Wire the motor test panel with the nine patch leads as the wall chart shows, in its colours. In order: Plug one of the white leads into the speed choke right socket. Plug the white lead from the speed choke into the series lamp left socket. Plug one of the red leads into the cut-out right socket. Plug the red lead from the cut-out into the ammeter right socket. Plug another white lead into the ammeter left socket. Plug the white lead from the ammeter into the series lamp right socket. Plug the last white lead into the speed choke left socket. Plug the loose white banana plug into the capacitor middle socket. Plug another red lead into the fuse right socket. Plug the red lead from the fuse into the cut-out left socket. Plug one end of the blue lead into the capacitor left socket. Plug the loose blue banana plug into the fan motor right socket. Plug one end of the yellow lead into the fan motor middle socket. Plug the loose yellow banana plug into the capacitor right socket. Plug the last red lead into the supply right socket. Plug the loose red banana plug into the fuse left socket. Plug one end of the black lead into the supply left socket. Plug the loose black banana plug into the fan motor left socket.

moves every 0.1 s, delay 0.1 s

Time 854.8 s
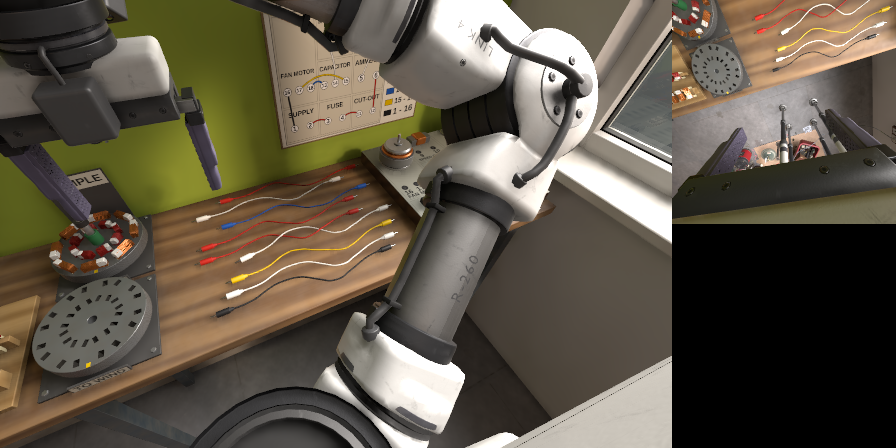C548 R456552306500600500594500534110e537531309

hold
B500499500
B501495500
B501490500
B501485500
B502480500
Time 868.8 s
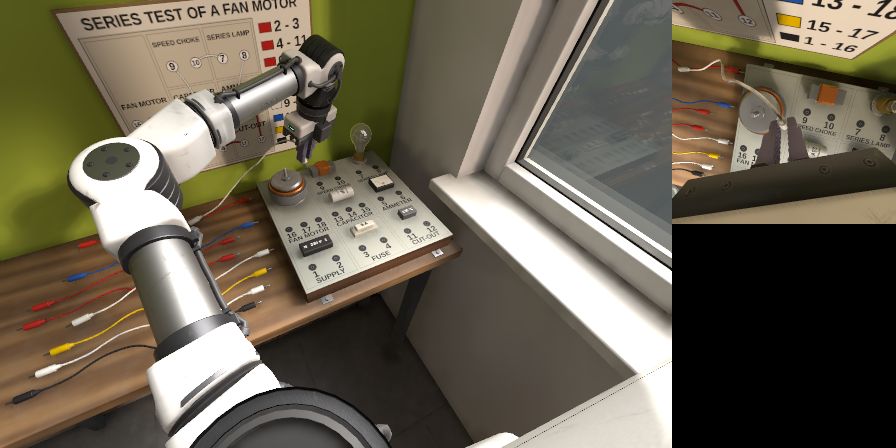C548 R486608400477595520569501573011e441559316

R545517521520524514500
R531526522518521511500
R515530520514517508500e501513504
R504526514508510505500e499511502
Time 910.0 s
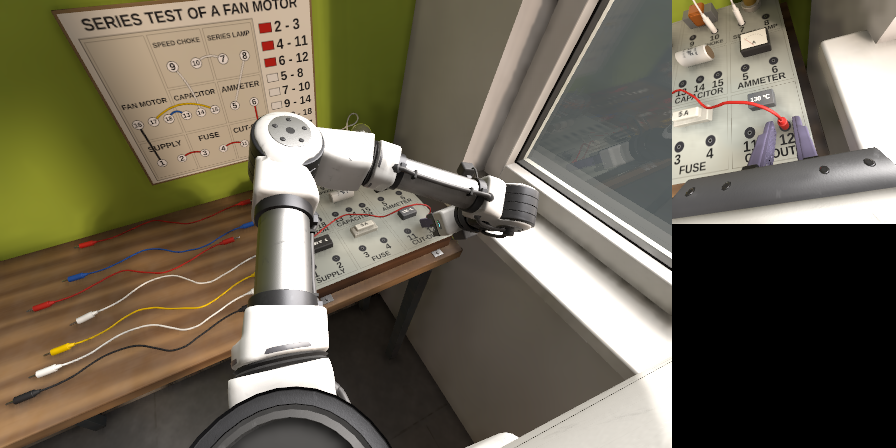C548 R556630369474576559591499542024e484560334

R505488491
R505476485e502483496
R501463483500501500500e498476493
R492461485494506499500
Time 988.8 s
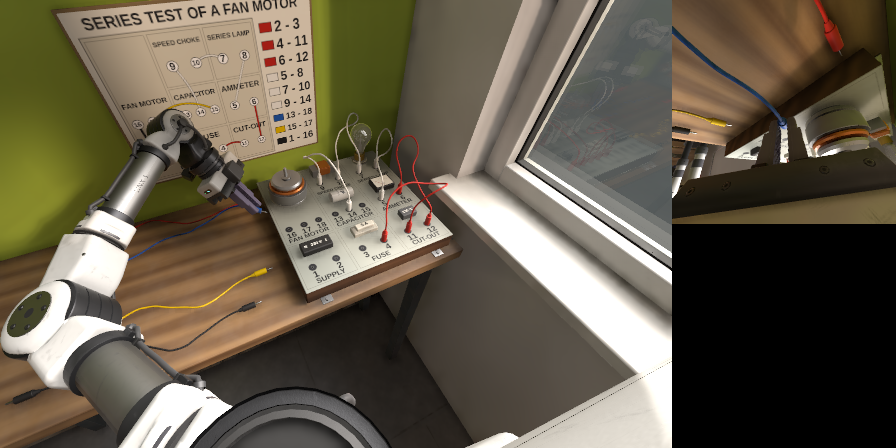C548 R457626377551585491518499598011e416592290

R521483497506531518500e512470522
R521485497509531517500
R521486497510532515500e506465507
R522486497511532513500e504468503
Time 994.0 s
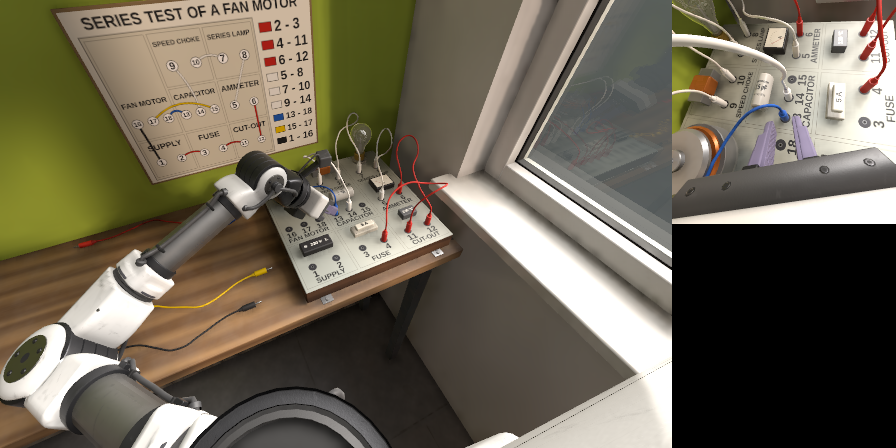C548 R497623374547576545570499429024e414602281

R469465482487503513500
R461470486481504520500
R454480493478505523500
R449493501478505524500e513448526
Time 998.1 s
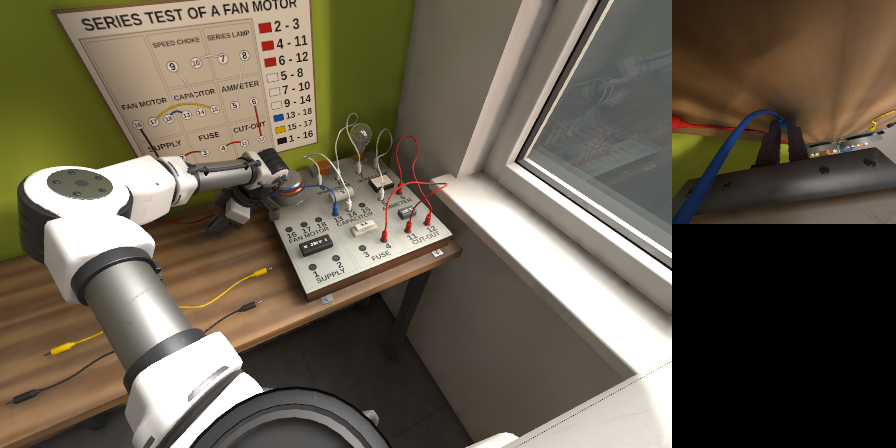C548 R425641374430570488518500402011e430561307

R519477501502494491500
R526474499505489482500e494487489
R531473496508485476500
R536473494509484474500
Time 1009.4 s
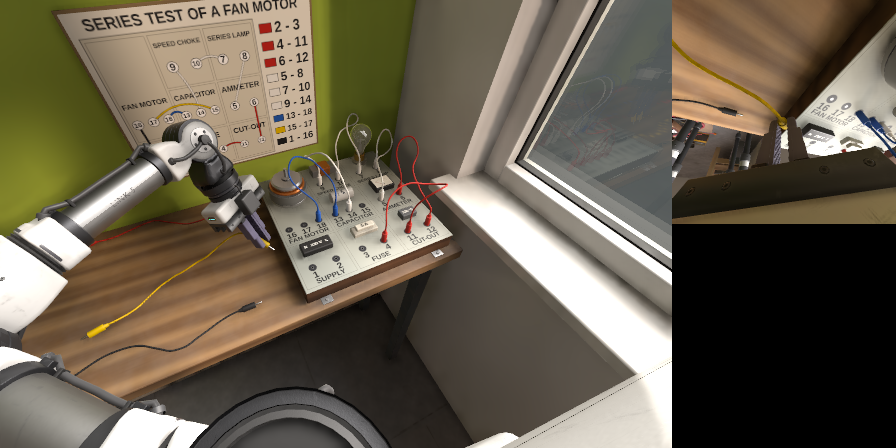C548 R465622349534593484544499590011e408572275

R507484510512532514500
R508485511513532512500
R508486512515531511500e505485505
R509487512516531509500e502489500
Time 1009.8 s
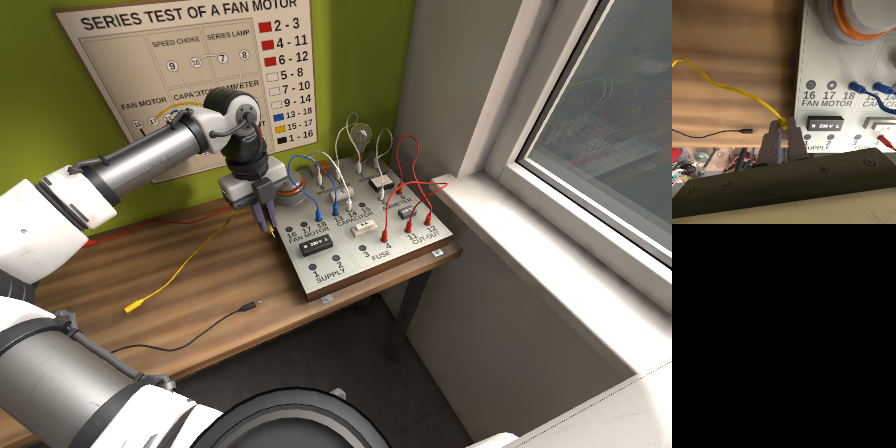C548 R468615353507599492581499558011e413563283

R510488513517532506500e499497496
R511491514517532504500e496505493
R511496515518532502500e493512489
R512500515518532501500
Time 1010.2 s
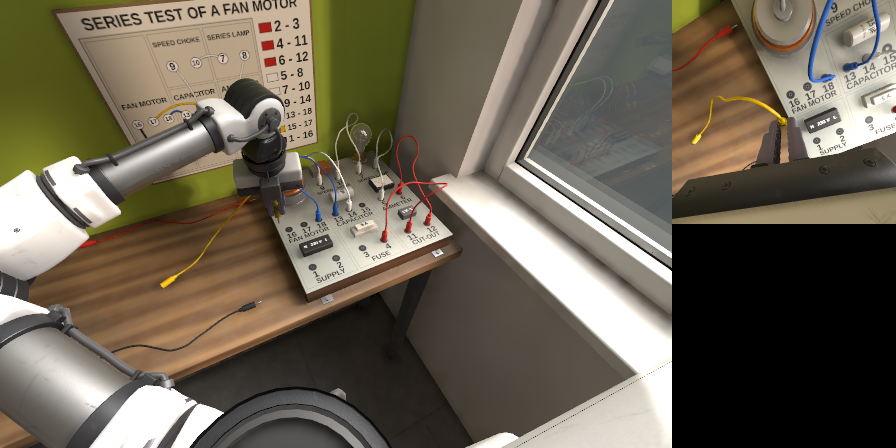C548 R472610359498599517599499515011e413561282

R512505514518532498500
R511510513517532496500
R509514511517532494500
R509516509516532492500e493547476
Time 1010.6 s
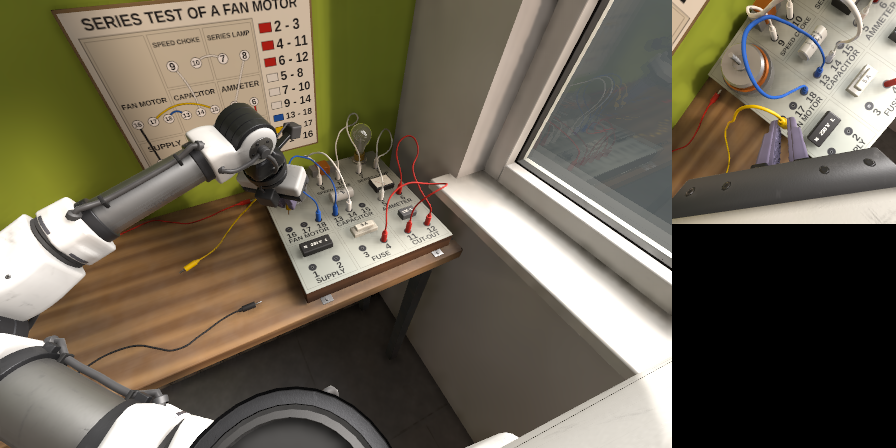C548 R478612365514591539594499467011e409574276

R508516508514529491500
R506515507511523492500
R506516506506513496500
R506517505502505499500
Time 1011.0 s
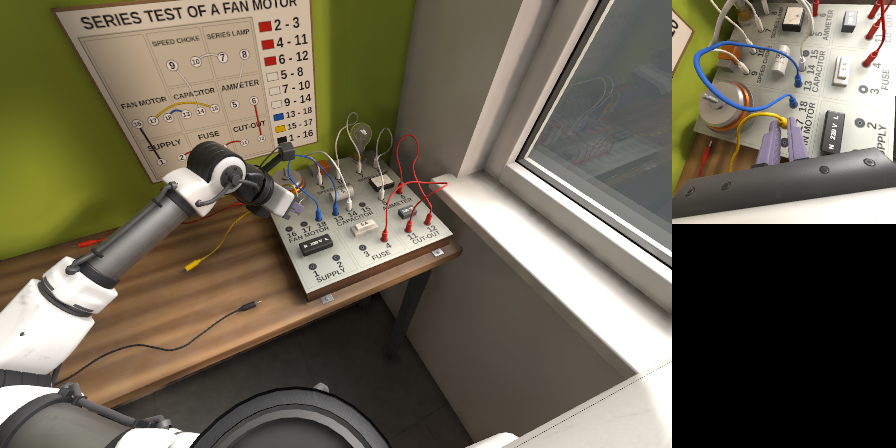C548 R481618369543578546573500432011e407593268

R504511503500501500500
hold
hold
hold
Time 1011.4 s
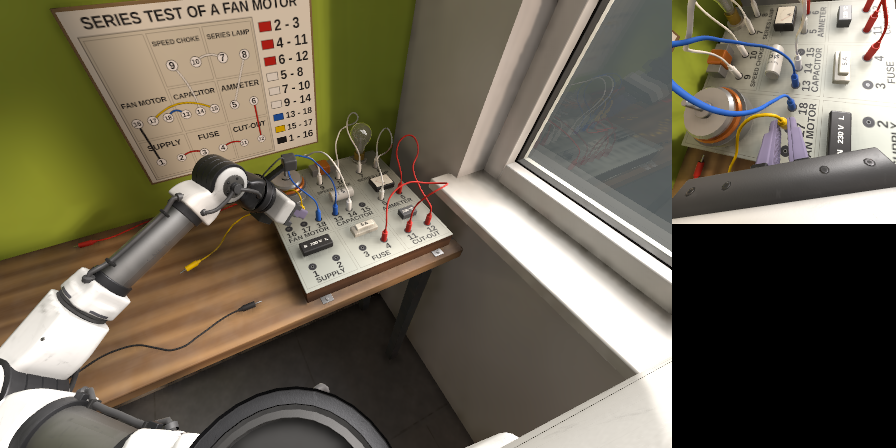C548 R482623370546577545570500429011e408597268

R501504499
R502507498499500499500
R501507499
R500506500500500500500
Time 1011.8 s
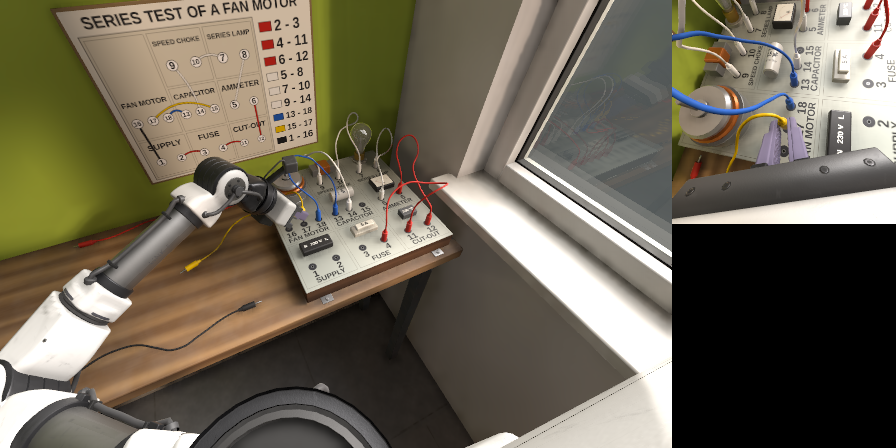C548 R483624370546577544570499429011e408598268

R500506500
R500507500e500500498
hold
hold
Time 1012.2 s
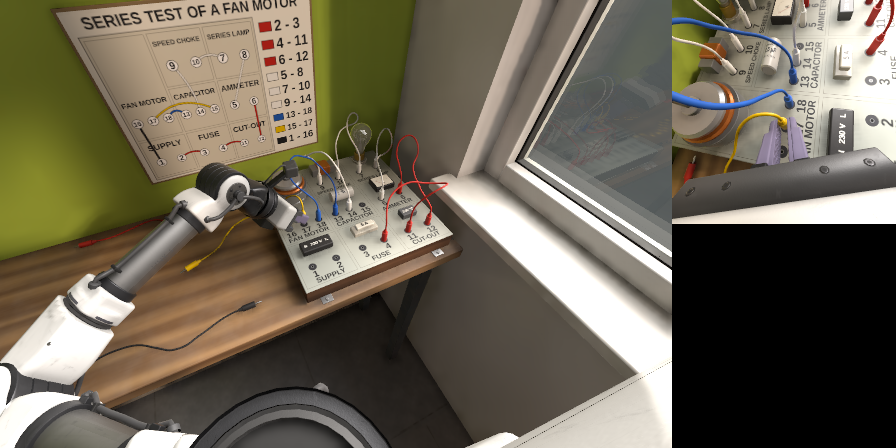C548 R483627370546577545570499429011e409599268

hold
R500506500
R500511500
R500513500
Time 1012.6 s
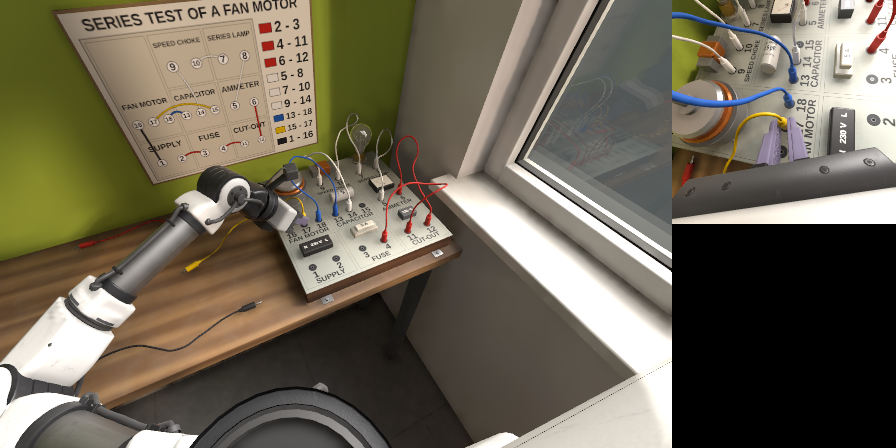C548 R483628370546577545570500429011e409600267

R500514500
R500512500
R500511500
R500505500
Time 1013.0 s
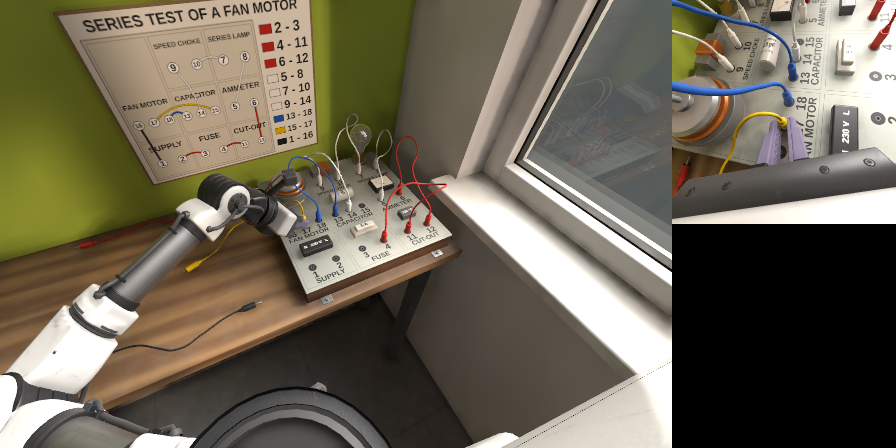C548 R483630370547575546570500429011e409603266

R500499500
R500498500
hold
R500498500
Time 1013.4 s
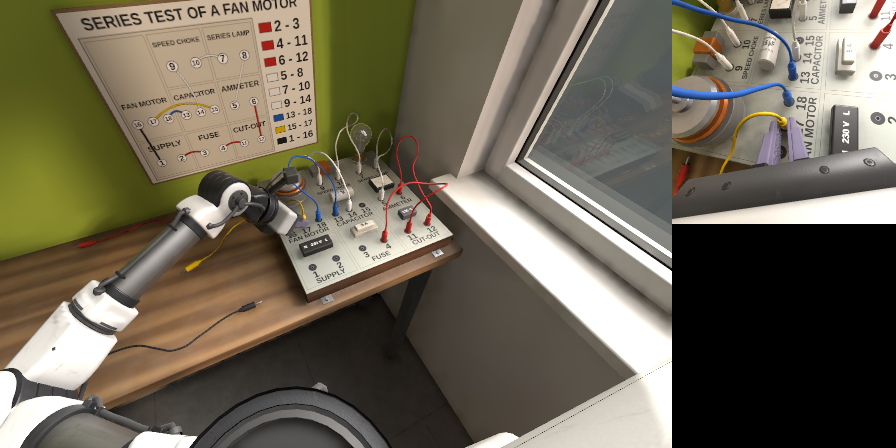C548 R483630369546577544570499429011e409601267

hold
R500498500500500500513
hold
hold
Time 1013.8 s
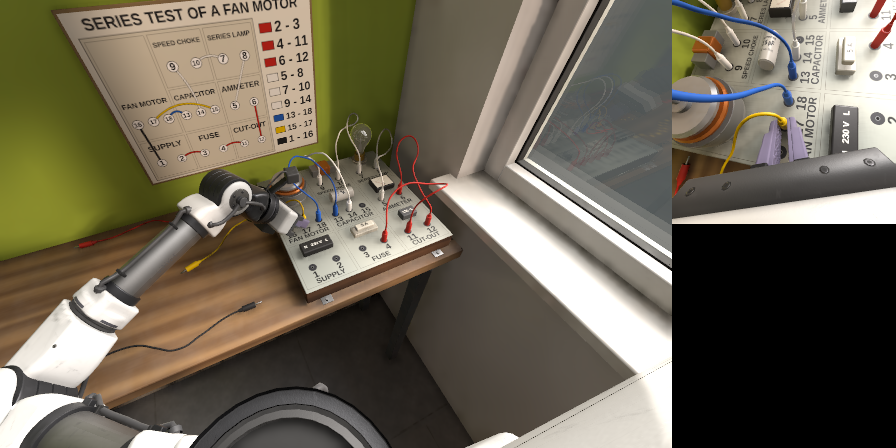C548 R483630369546577544570499429011e409601267

hold
R499499499
R495493495
R490483490
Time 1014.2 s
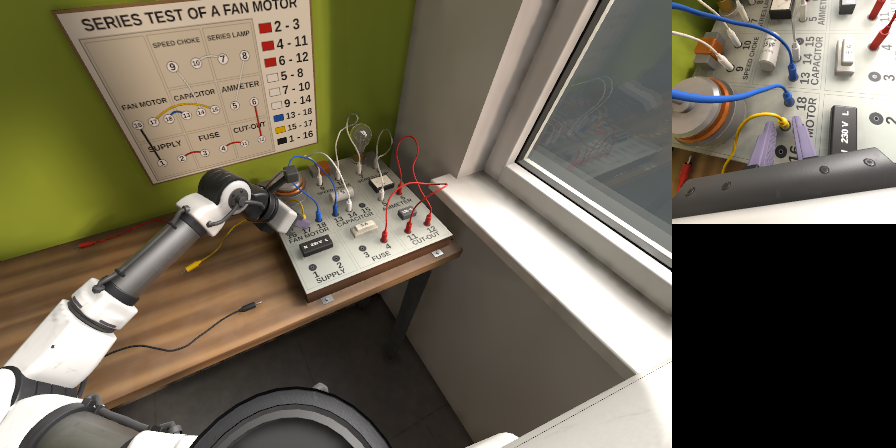C548 R482629369546577544570499429024e409601267

R485472485e493485484
R480466481498500501500e492477483
R474465479490499509500e493456497
R470469479481498518500e496436513
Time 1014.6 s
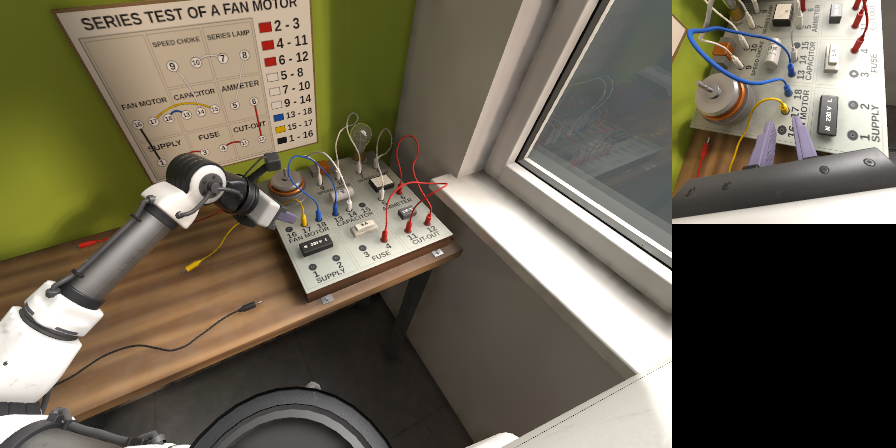C548 R475616362544579542570499429024e406594261

R465477482476497523500e503430522
R459485485475497524500e509437524
R455497488474497524500e513450527
R454507491473496523500e516462531
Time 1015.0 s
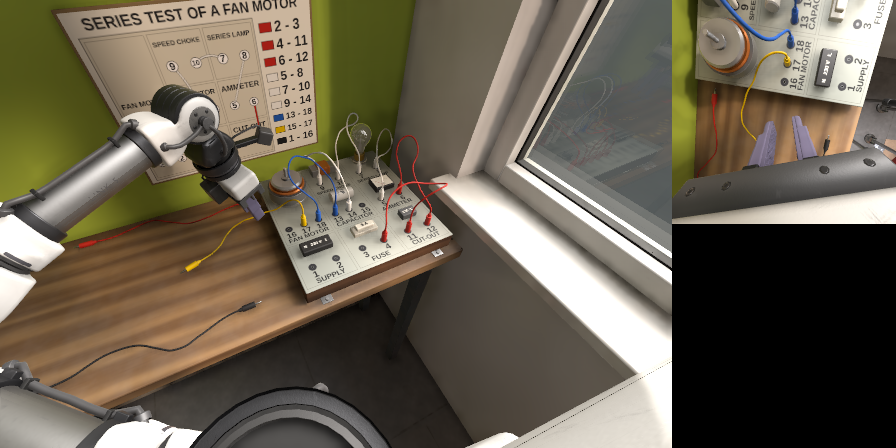C548 R456608355509599509574499432024e408563271

R454515495473496523500e519472537
R455520497473497523500e522480541
R457523498473497523500e527481545
R459525499473497522500e528490545
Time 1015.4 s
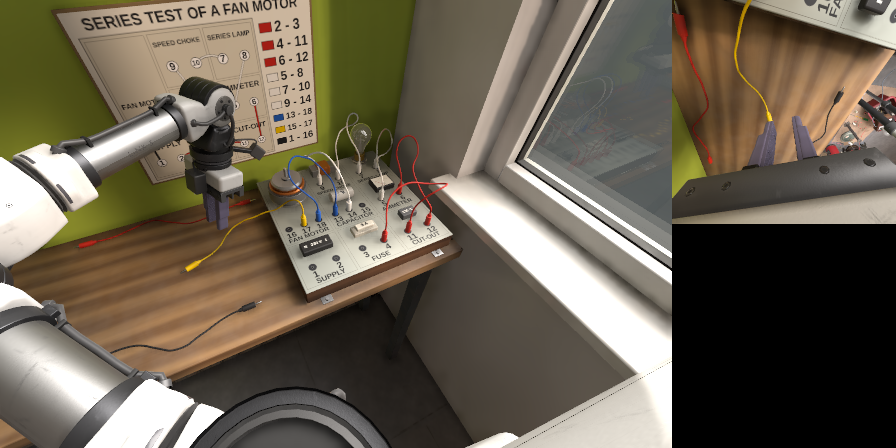C548 R440615353481595474577498436024e414555282

R464524499477497519500e528495542
R471523499482498515500e523502534
R481520499489499510500
R490518500496500504500
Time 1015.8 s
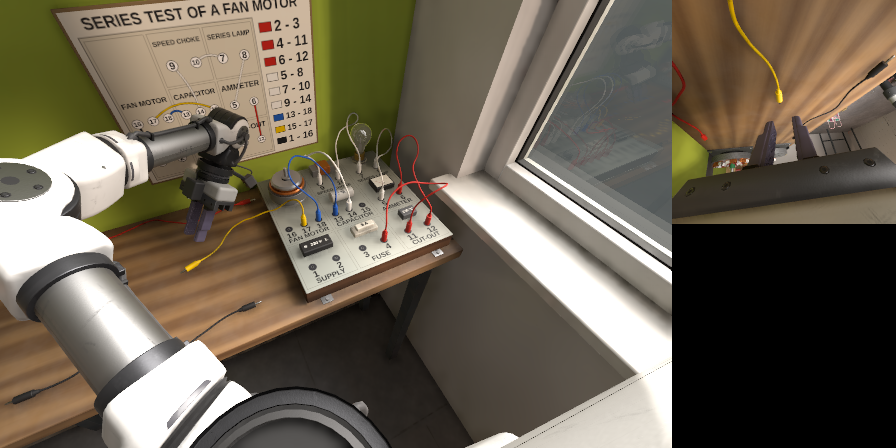C548 R426625353461575447580499440024e425553299

R496511500
hold
R500501500
hold
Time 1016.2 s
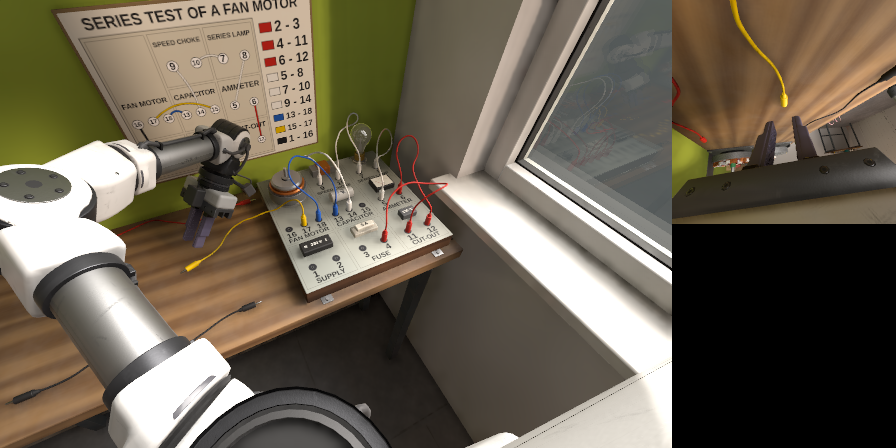C548 R425628353460574446580499440024e426556301

hold
hold
R498504496498503502500
R495509491494506505500
R493516487491508507500
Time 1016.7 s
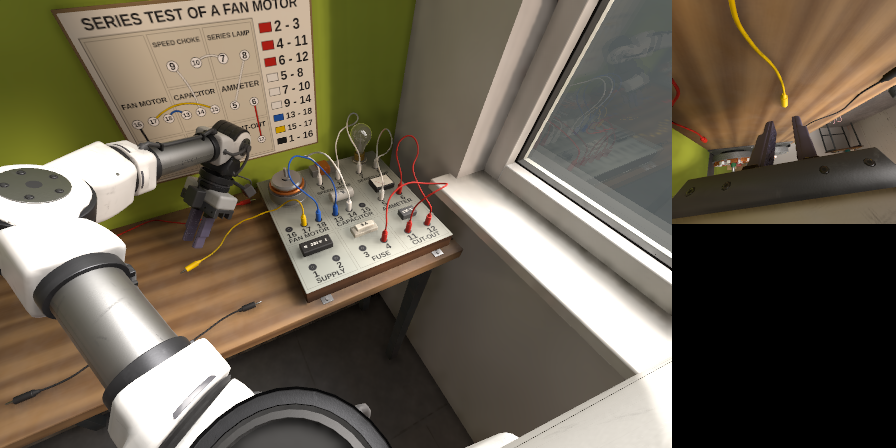C548 R424629352458573446579499438024e426556301

R493520487491509508500
R495519491493507507500
R498516495495504505500e505507508
R499514498498502502500
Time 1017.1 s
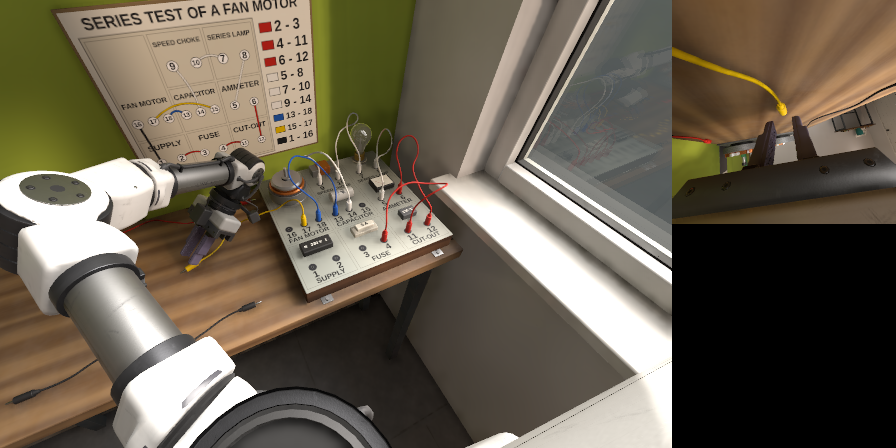C548 R421637347444561443571499430024e427560304

R500512500
R500507500500500500500
hold
hold
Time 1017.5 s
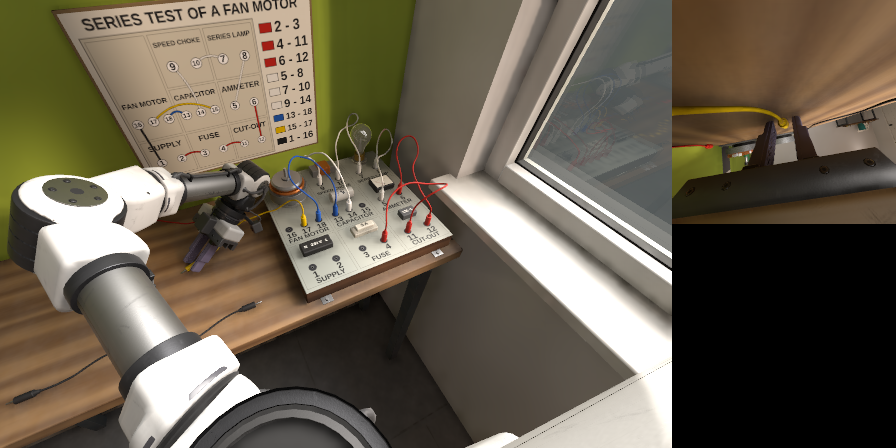C548 R421641347442558443570500428024e428563306

R500502500500500500476
hold
hold
hold
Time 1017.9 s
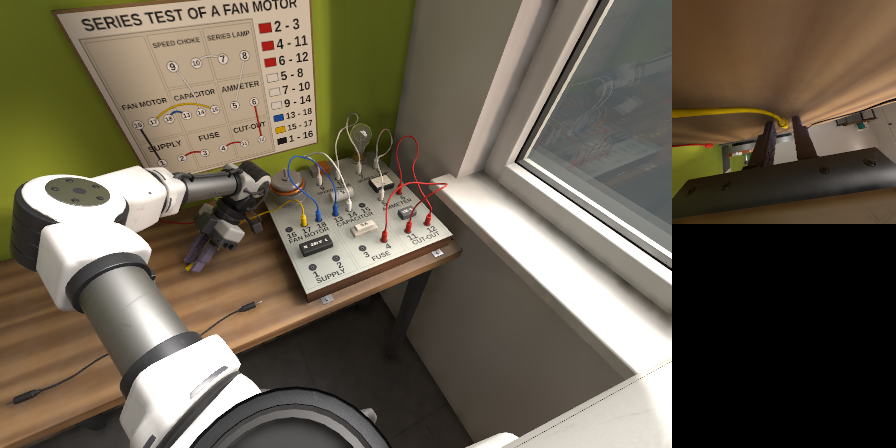C548 R421641347441557443570500428024e428563306

hold
hold
hold
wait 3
R504495505e506492504
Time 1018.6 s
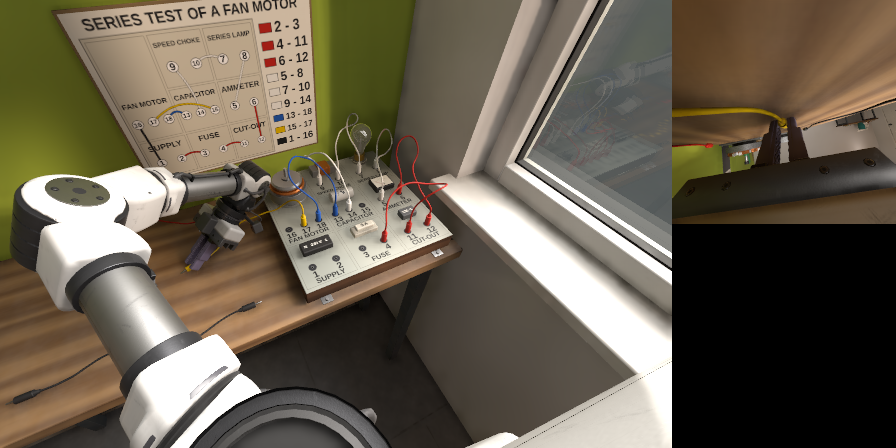C548 R421641347442558443570500428011e428563306

R511486510501498498500e512484508
R521476515505490495500e512481506
R530471517510482492500
R540469519513477491500
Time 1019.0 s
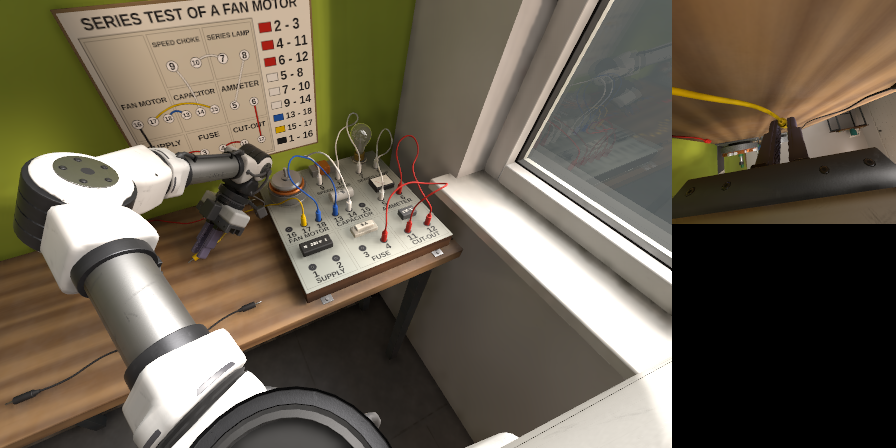C548 R428634351450563441576500435011e432557308

R546469520515475491500
R550470519517474492500e502486496
R552472517518473493500e501483494
R554473517518473495500e499485492
